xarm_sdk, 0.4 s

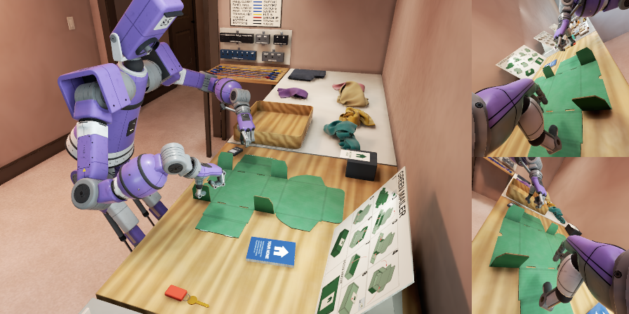R 460 -180 91, 9 15 -98, 50 85 17, 31, tips 16 15 107, 16 78 108, 6 44 74, -10 40 66. L 456 177 90, 9 -15 -98, -52 83 -17, 31, tips 16 -15 107, 16 -78 108, 6 -44 74, -10 -40 66. Base. Camera 843 -1032 701, -29 84 -46, 94 33 -1
right.set_servo_cartesian([460.1, -179.8, 90.7, 170.0, 0.0, 149.2])
right.set_gripper_position(273)
right.move_thumb(15.9, 15.1, 107.4)
right.move_index(15.9, 78.2, 107.5)
right.move_middle(6.1, 43.6, 74.2)
right.move_ring(-9.9, 40.2, 66.2)
left.set_servo_cartesian([456.1, 177.3, 90.3, -170.0, 0.1, -147.9])
left.set_gripper_position(273)
left.move_thumb(15.9, -15.1, 107.4)
left.move_index(15.8, -78.3, 107.5)
left.move_middle(6.1, -43.5, 74.2)
left.move_ring(-10.1, -40.2, 66.1)
base.move(0.0, 0.0, 0.0)

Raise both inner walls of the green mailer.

right.set_servo_cartesian([504.1, -249.7, 41.6, 170.2, 0.1, 154.2])
right.move_thumb(15.8, 14.3, 107.4)
right.move_index(15.8, 78.2, 107.6)
right.move_middle(6.1, 43.8, 74.9)
right.move_ring(-10.1, 40.2, 66.8)
left.set_servo_cartesian([499.0, 247.7, 41.0, -170.1, -0.4, -153.0])
left.move_index(15.8, -78.1, 106.8)
left.move_middle(6.1, -43.7, 74.9)
left.move_ring(-10.1, -40.4, 66.8)
